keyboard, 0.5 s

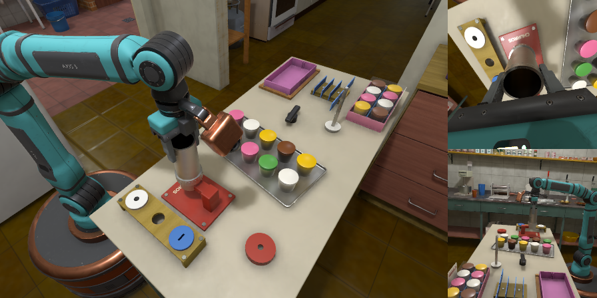R -113 442 423, 0 100 0, 69 0 73, 64. Base. Camera 642, -3 73 69, 100 4 0

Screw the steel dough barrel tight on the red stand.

> f1 e60 x4
